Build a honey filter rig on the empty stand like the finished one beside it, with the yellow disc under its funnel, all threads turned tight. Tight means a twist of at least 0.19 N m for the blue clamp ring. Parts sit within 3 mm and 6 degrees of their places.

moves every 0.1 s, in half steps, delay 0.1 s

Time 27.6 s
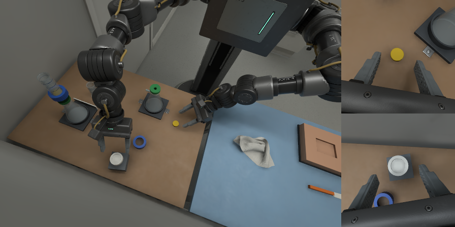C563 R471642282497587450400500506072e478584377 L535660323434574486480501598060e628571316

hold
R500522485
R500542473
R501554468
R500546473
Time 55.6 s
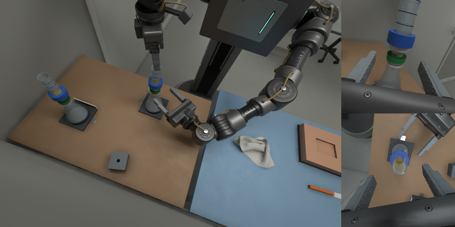C563 R503593345510600501509500400082e483518407 L511631336434500575575500566075e614610328

R500520500
R500510500
hold
hold
R500524500 L487500519
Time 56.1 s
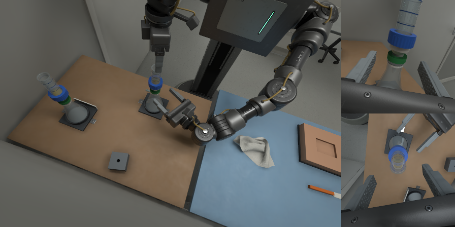C563 R503595345500600500511500401082e486517406 L510632336434500575575500566075e614610328

R500552500 L471500536
R498578501 L458500550
R498586501 L458500548
R499586502 L464500542
R502576501 L474500533
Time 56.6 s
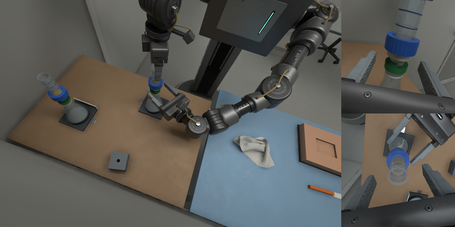C563 R503608345500600500511500401082e482523402 L504632344434500575575500566075e609610331

R502562499 L483500520
R502548499e481538485 L491500511500500500460
R500528500e485530490 L497500503500500500460
R500514500 L501498502500500500460
R500504500 L501498502500500500460
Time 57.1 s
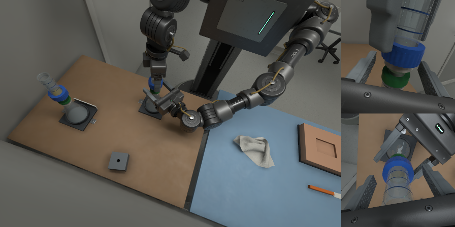C563 R503622345500600500511500401082e477533398 L500632349434500575575500566073e606610333

L502498499500500500460
L502500499500500500460
L500500500500500500490
L500500500500500500490
L501500502500500500490
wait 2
L502500499
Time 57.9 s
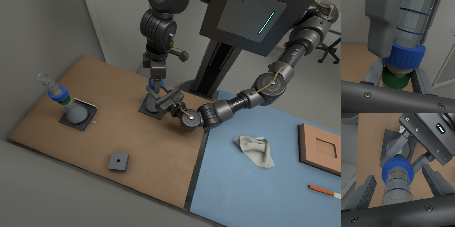C563 R503623345500600500511500401082e477533398 L500631349434500575575500566043e606610333

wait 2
R502500499500500500460
R502500499500500500460
R500500500500500500460
R501500502500500500460
R501500502500500500460
R500500500500500500490
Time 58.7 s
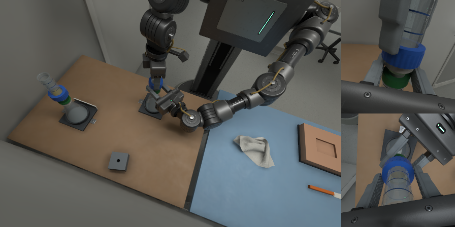C563 R503623345500600500511500401055e476533398 L500631349434500575575500566043e606610333

R500500500500500500490
R500500500500500500490
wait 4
R502500499501522502500
R502502499500564500500
R502502499500598500500
R500504500500614500500
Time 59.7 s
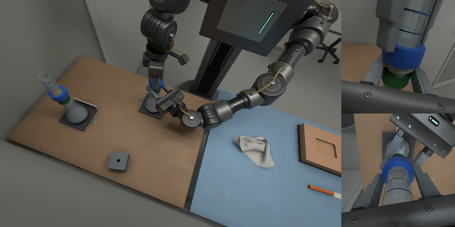C563 R503623345500600500486500401055e476534397 L500631349434500575575500566043e606610333

R500504500500614500500
R500504500500616500500
R500504500500616500500
R500504500500616500500
R500502500499616498500
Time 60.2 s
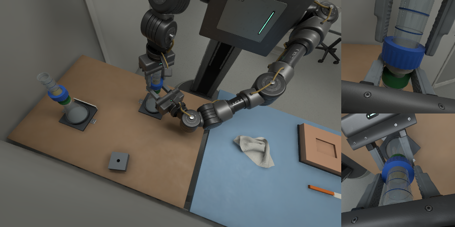C563 R503623345500600500407500463055e474539397 L500631349434500575575500566043e606610333

R500502500499616498500
R500502500500618500500
R502504499500616500500
R502504499500614500500
R500502500500616500500
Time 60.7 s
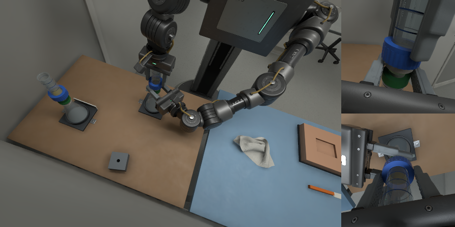C563 R503623345500600500416500554055e472543396 L500631349434500575575500566043e606610333

R500504500499616498500
R500504500499614498500
R500502500500612500500
R500502500500616500500
R500502500500616500500
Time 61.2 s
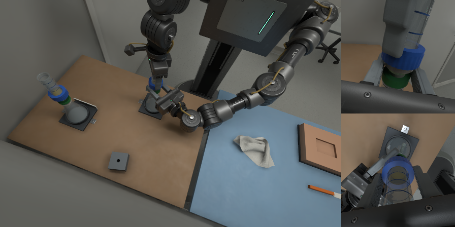C563 R503623345500600500495500600055e470547395 L500631349434500575575500566043e606610333

R500504500498616501500
R500504500498616501500
R500504500500616500500
R500502500500616500500
R500502500500614500500
